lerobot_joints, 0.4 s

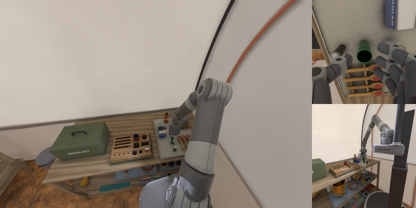R joints 40 42 22 118 -42 31 17, 493 -167 113, 0 0 -100, 96 -28 0, 47, tips 0 -36 176, 30 34 178, 0 34 178, -30 34 178. Torso joints 841. Base. Camera 21 134 960, 74 -21 -64, -27 -96 0
{"j1.pos": 40.2, "j2.pos": 42.3, "j3.pos": 22.1, "j4.pos": 117.6, "j5.pos": -42.4, "j6.pos": 30.9, "j7.pos": 16.7, "grip.pos": 31, "thumb_x.pos": 0.0, "thumb_y.pos": -36.1, "thumb_z.pos": 175.8, "index_x.pos": 30.3, "index_y.pos": 34.3, "index_z.pos": 178.0, "middle_x.pos": 0.0, "middle_y.pos": 34.2, "middle_z.pos": 177.7, "ring_x.pos": -30.3, "ring_y.pos": 34.2, "ring_z.pos": 178.1, "t1.pos": 840.6, "forward.pos": 0.0, "left.pos": 0.0, "turn_left.pos": 0.0}

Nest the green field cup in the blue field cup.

{"j1.pos": 38.3, "j2.pos": 44.6, "j3.pos": 19.8, "j4.pos": 117.3, "j5.pos": -43.2, "j6.pos": 27.4, "j7.pos": 19.3, "grip.pos": 17, "thumb_x.pos": 0.0, "thumb_y.pos": -24.3, "thumb_z.pos": 175.8, "index_x.pos": 30.3, "index_y.pos": 22.3, "index_z.pos": 178.0, "middle_x.pos": 0.0, "middle_y.pos": 22.8, "middle_z.pos": 177.7, "ring_x.pos": -30.3, "ring_y.pos": 22.2, "ring_z.pos": 178.1, "t1.pos": 840.6, "forward.pos": 0.0, "left.pos": 0.0, "turn_left.pos": 0.0}
